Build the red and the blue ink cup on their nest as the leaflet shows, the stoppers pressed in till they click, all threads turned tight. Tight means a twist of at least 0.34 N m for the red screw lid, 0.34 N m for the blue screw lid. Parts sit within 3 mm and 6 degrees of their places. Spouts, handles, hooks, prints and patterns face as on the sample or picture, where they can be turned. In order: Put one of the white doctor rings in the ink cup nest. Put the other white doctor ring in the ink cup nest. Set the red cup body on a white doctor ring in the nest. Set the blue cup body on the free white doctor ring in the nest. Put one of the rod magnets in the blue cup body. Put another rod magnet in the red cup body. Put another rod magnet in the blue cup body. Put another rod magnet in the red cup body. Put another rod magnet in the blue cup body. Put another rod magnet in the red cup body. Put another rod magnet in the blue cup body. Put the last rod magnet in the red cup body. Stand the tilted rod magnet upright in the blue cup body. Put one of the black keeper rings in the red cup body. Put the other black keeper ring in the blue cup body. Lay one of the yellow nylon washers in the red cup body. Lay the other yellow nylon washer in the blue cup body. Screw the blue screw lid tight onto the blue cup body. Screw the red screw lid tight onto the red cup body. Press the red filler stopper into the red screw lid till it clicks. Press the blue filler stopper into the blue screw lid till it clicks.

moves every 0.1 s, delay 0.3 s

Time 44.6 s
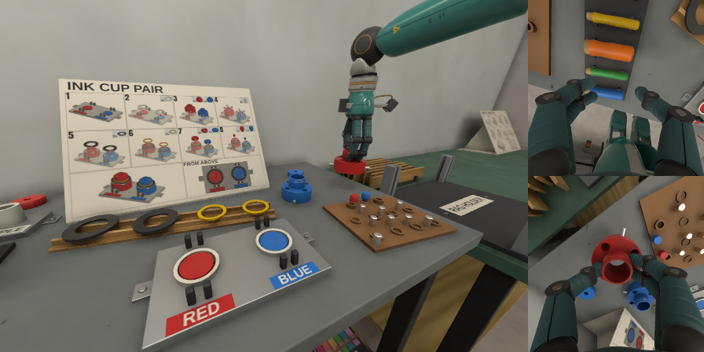C520 R554524363500600500491500400032t500475645i512525646m488524646e601455304 L415524268499600499575502566054t500536646i512465646m488465646e375462206 E477520

R459500464499512501500e490495504
R459499464500512500500 L500500500
R459501463499512500500
R459500464499512501500
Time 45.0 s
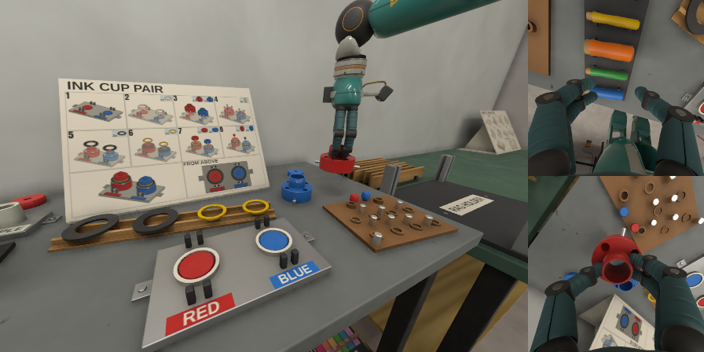C520 R538521348500600501476501403032t500475645i512525646m488524646e599452305 L415523268499600499575502566054t500536646i512465646m488465646e375462206 E477520

R460499465500512501500
R459499464500512500500
R459499464500512500500e468495510
R459500464500512500500e466494509
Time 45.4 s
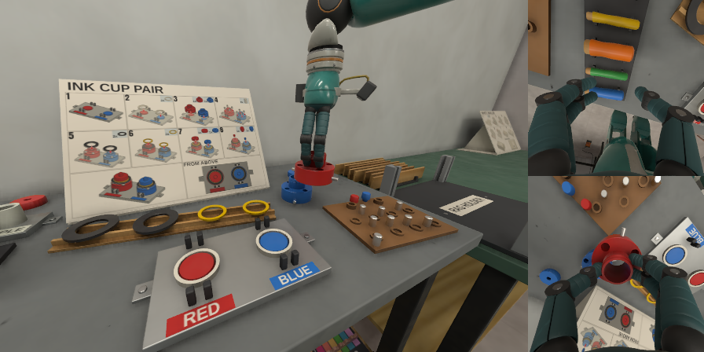C520 R520522332500600500459500409032t500475645i512525646m488524646e590452309 L416524268499600499575502566054t500536646i512465646m488465646e375462206 E477520

R460500464500512500500e464498508
R460499464500512501500e461496505
R460499464500512501500
R461501466500512500500
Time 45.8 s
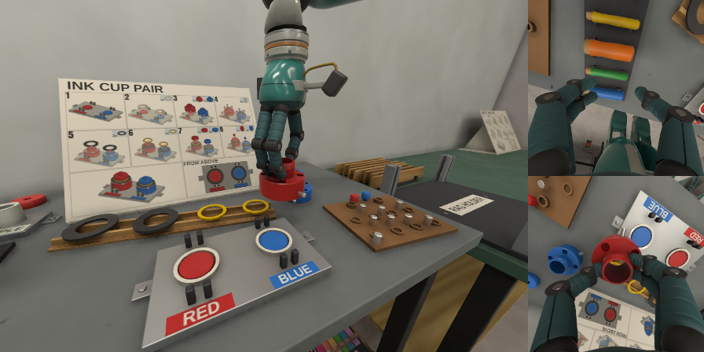C520 R503522315501600501443501418032t500475645i512525646m488524646e575450313 L415524268499600499575502566054t500536646i512465646m488465646e375462206 E477520

R466506471500511500500
R473511476500508501500
R482515484500505501500
R489516490500503500500
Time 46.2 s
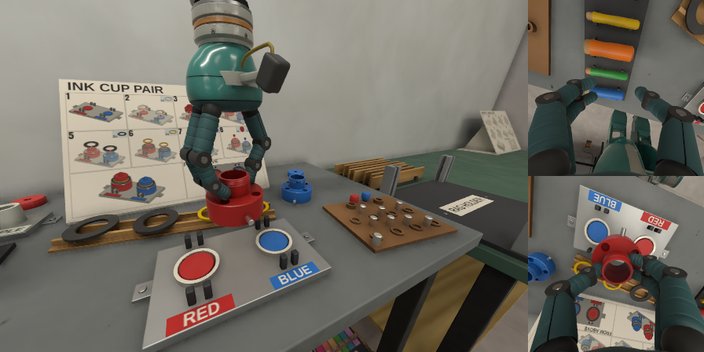C520 R486523299501600501429501429032t500475645i512525646m488524646e556449313 L415524268499600499575502566054t500536646i512465646m488465646e375463206 E477520

R495514496500502500500
R499510499
R500505500
hold
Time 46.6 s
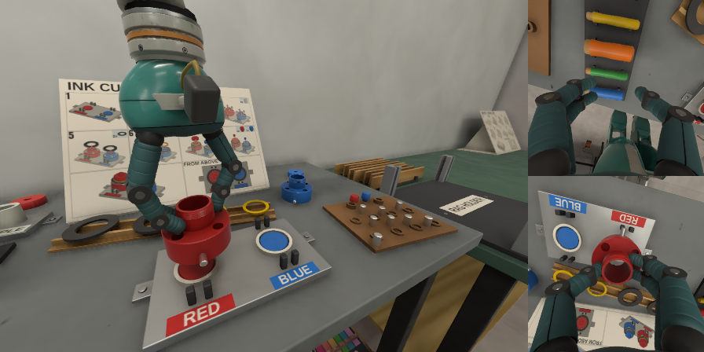C520 R479529293501600501424501435032t500475645i512525646m488524646e549453313 L416524268499600499575502566054t500536646i512465646m488465646e375462206 E477520

Rt500531486i500474489
hold
hold
R499501499
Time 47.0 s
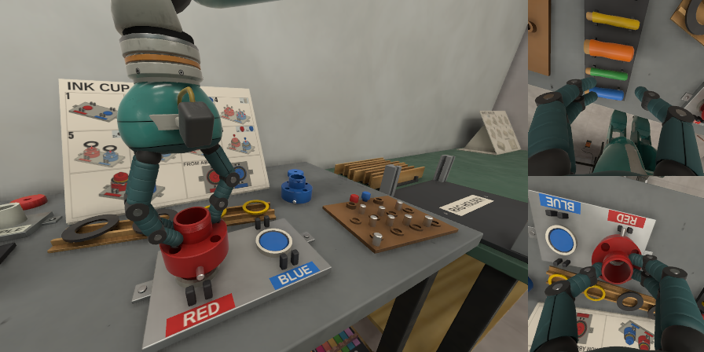C520 R478531293500600500424501435032t500475645i512525646m488524646e549454313 L415524268499600499575502566054t500536646i512465646m488465646e375462206 E477520

R498504498500499500500
R498505498
R499505499
R499506499
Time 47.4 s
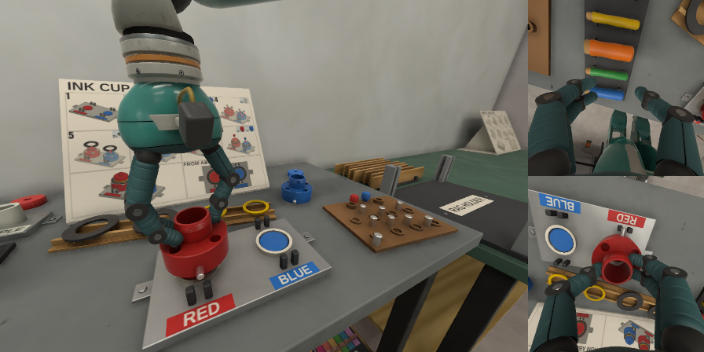C520 R478532292500600500424501435032t500475645i512525646m488524646e548455313 L415524268499600499575502566054t500536646i512465646m488465646e375462206 E477520

R500506500
R500506500
R500506500
hold
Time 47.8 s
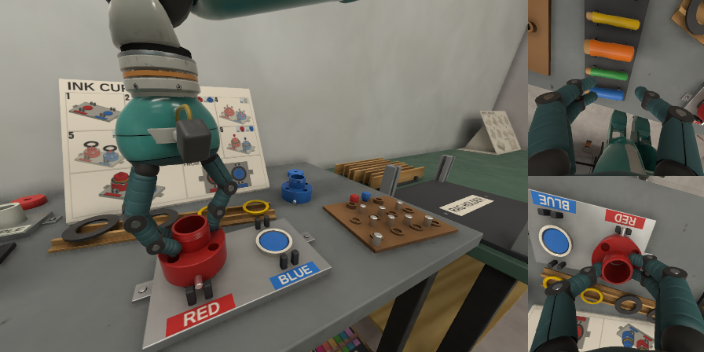C520 R478535292500600500425501434032t500475645i512525646m488524646e547456314 L415524268499600499575502566054t500536646i512465646m488465646e375462206 E477520

R500502500499499500500
hold
R501501500500500500500
hold
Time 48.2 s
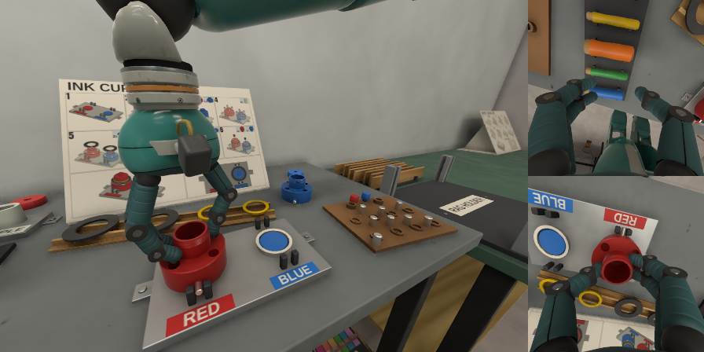C520 R477537292500600500425500434032t500475645i512525646m488524646e547457314 L415524268499600499575502566054t500536646i512465646m488465646e375462206 E477520

hold
R500505500
R500508500
R501510500
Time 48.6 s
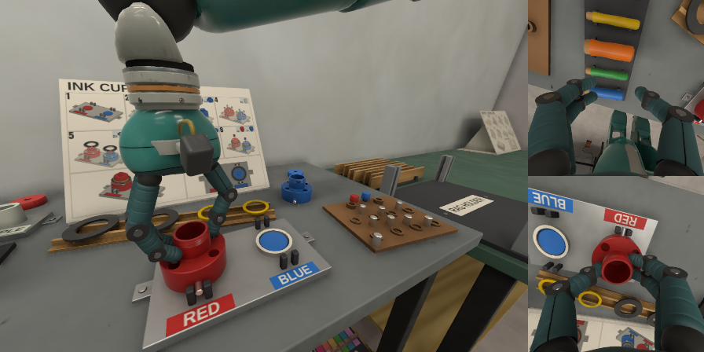C520 R478537292500600500425500434032t500475645i512525646m488524646e547457314 L415524268499600499575502566054t500536646i512465646m488465646e375462206 E477520

R501511500
R501512500i500475491
hold
hold
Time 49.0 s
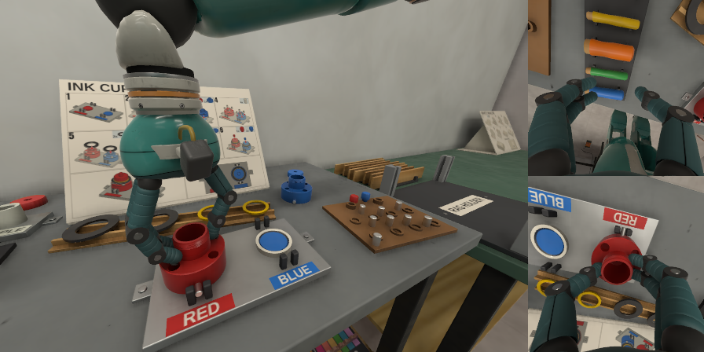C520 R477538292499600500425499434032t500475645i512524645m488524646e547458314 L416524268499600499575502566054t500536646i512465646m488465646e375463206 E477520

hold
R502513500
R502514500
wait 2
R501508500t500517494i500487497m500487497
R500502500500499499500t500501500i500499500m500499500
R500501500500498499500t500499500i500501500m500501500
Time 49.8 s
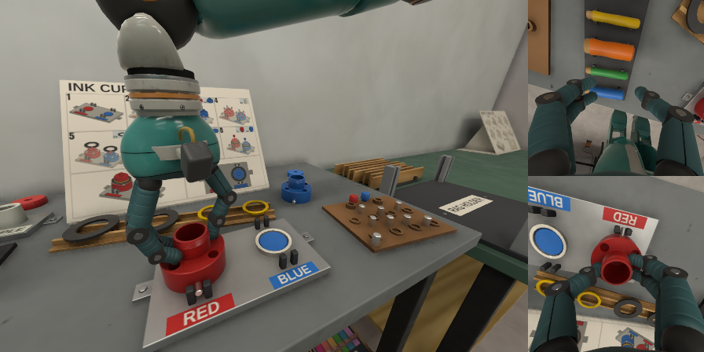C520 R477538292499600500425499434032t500475645i512524645m488524645e547458314 L415524268499600499575502566054t500536646i512465646m488465646e375463206 E477520

Rt500498500i500503500m500503500
R500501499500500500500t500497500i500503500m500504500
R500500499500501500500t500495500i500505500m500506500
R500495500t500495500i500505501m500508501
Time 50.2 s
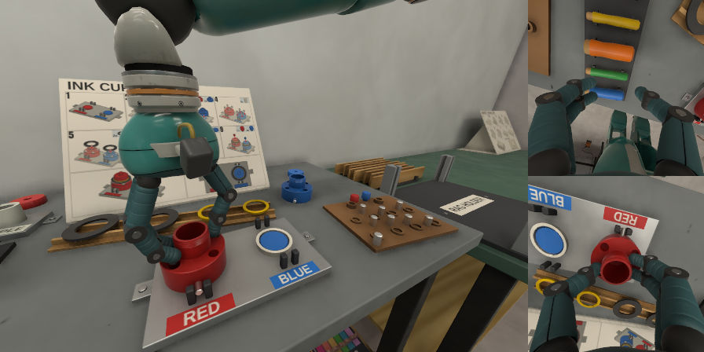C520 R477537292500600500426500433037t500472645i512526646m488525646e547458314 L415524268499600499575502566054t500536646i512465646m488465646e375462206 E477520

R500487500
R500474500i500503501m500503501e503482498
R502466502
R507467509
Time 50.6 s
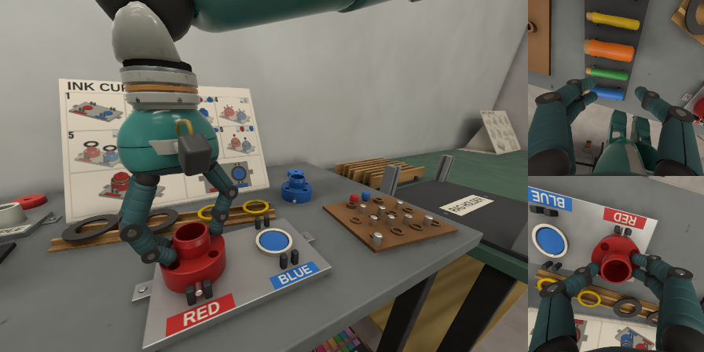C520 R477535292500600500425500433048t500467645i512531646m488532646e547456314 L415523268499600499575502566054t500536646i512465646m488465646e375462206 E477520

R513473518499501500500
R521486529
R527497538
R530504542
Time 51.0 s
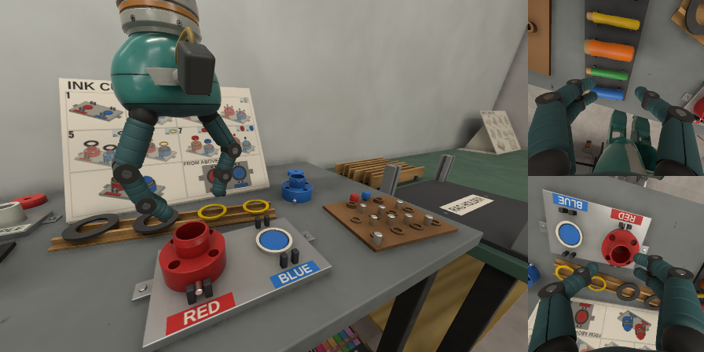C520 R480521296500600500425500434049t500466645i512532647m488533647e553448313 L415523268499600499575502566054t500536646i512465646m488465646e375462206 E477520

R531506543
R531507544
R531507544
R531507544
